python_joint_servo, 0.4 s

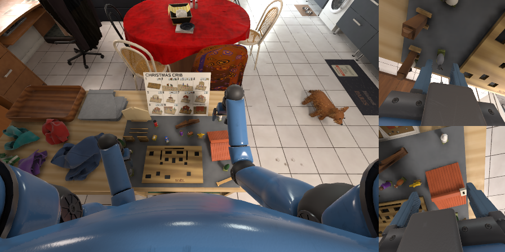R joints -4 18 97 0 -109 4, 552 -186 210, 10 0 -99, 0 -100 0, 94. L joints 25 -7 107 -2 -109 -12, 326 337 97, -16 -4 -99, 22 -98 0, 37. Torso joints 801. Base. Head 0 60. Camera 96 0 910, 50 0 -87, 0 -100 0
right.servo_j([-0.063, 0.313, 1.695, -0.004, -1.903, 0.062])
right.gripper.move(0.094)
left.servo_j([0.432, -0.129, 1.866, -0.032, -1.896, -0.217])
left.gripper.move(0.037)
torso.move(0.801)
base.move(0.000, 0.000, 0.000)
head.move(-0.001, 1.046)

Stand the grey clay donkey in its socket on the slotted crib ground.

left.servo_j([0.453, -0.162, 1.878, -0.039, -1.885, -0.228])
